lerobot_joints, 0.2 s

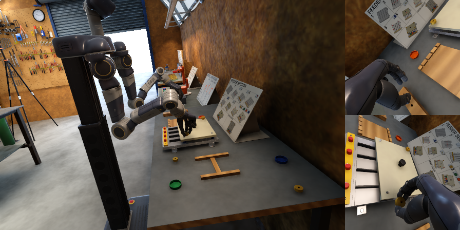R joints -14 7 34 107 31 -100 -65, 405 -197 103, 0 -1 -100, 60 80 -1, 18, tips 15 31 124, 24 64 125, 6 65 125, -10 43 56, -22 42 51. L joints 52 13 -12 109 34 -98 -47, 404 349 143, 0 0 -100, -94 34 0, 27, tips 15 -26 124, 24 -68 126, 6 -68 125, -10 -41 66, -21 -39 59. Torso joints 716. Base. Camera 344 -1095 519, 1 94 -33, 99 -5 -14
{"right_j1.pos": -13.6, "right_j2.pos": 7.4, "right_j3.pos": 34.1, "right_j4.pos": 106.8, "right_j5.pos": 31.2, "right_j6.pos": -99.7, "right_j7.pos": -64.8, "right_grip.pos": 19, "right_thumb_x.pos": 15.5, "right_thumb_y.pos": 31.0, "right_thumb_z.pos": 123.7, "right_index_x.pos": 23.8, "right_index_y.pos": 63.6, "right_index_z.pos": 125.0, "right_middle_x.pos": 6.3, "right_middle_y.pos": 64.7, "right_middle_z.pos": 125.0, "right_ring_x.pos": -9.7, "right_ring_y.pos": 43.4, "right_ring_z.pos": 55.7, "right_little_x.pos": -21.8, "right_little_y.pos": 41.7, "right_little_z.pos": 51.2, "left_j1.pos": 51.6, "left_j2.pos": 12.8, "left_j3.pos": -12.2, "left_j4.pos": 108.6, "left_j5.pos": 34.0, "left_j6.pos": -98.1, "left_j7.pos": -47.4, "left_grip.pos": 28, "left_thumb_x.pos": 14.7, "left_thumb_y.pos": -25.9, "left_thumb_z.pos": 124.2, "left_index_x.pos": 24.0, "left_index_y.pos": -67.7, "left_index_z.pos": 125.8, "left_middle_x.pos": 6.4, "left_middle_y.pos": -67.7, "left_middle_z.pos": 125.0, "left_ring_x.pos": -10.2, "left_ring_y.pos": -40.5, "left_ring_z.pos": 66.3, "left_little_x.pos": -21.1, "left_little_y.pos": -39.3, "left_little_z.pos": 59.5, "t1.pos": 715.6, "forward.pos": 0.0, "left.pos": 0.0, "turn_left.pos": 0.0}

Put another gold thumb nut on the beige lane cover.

{"right_j1.pos": -15.9, "right_j2.pos": 5.7, "right_j3.pos": 31.9, "right_j4.pos": 107.7, "right_j5.pos": 32.8, "right_j6.pos": -99.3, "right_j7.pos": -64.6, "right_grip.pos": 3, "right_thumb_x.pos": 16.1, "right_thumb_y.pos": 39.2, "right_thumb_z.pos": 121.7, "right_index_x.pos": 23.6, "right_index_y.pos": 59.7, "right_index_z.pos": 123.9, "right_middle_x.pos": 6.2, "right_middle_y.pos": 60.3, "right_middle_z.pos": 123.3, "right_ring_x.pos": -9.8, "right_ring_y.pos": 43.6, "right_ring_z.pos": 55.5, "right_little_x.pos": -21.3, "right_little_y.pos": 41.3, "right_little_z.pos": 51.8, "left_j1.pos": 51.6, "left_j2.pos": 12.8, "left_j3.pos": -12.2, "left_j4.pos": 108.6, "left_j5.pos": 34.1, "left_j6.pos": -98.1, "left_j7.pos": -47.4, "left_grip.pos": 28, "left_thumb_x.pos": 14.6, "left_thumb_y.pos": -26.2, "left_thumb_z.pos": 124.2, "left_index_x.pos": 24.0, "left_index_y.pos": -67.7, "left_index_z.pos": 125.8, "left_middle_x.pos": 6.4, "left_middle_y.pos": -68.1, "left_middle_z.pos": 124.9, "left_ring_x.pos": -10.3, "left_ring_y.pos": -40.4, "left_ring_z.pos": 65.5, "left_little_x.pos": -21.2, "left_little_y.pos": -39.4, "left_little_z.pos": 59.0, "t1.pos": 715.6, "forward.pos": -0.2, "left.pos": 0.0, "turn_left.pos": 0.0}
